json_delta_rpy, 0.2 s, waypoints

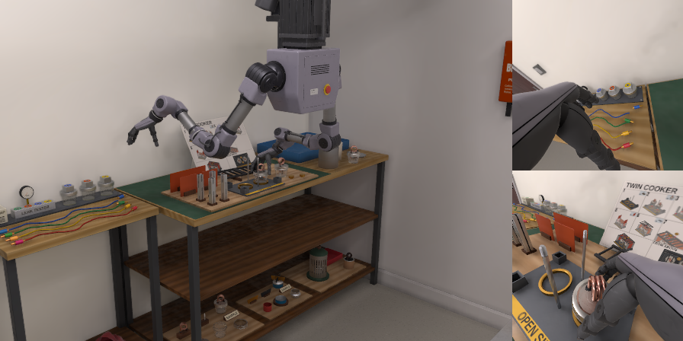R 439 -202 85, -12 42 -90, 96 26 0, 87, tips 15 -5 125, 25 96 126, 5 96 125, -15 93 122, -37 91 108. L 578 428 327, 12 -3 -99, -83 -55 -9, 96, tips 15 12 123, 26 -105 124, 5 -106 125, -16 -106 122, -40 -102 103. Base. Camera -1474 1831 897, 66 -69 -28, -72 -69 0

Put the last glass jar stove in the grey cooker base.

{"right": {"position": {"x": 0.0, "y": 0.0, "z": 16.4}, "grip": 1.00, "thumb": {"thumb_x": 0.0, "thumb_y": -4.7, "thumb_z": -1.3}, "index": {"index_x": 0.9, "index_y": 5.9, "index_z": 0.0}, "middle": {"middle_x": 0.0, "middle_y": 8.6, "middle_z": 0.0}, "ring": {"ring_x": -1.1, "ring_y": 10.1, "ring_z": 0.0}, "little": {"little_x": -2.1, "little_y": 9.0, "little_z": -4.2}}, "left": {"position": {"x": 0.0, "y": 0.0, "z": 0.1}}}
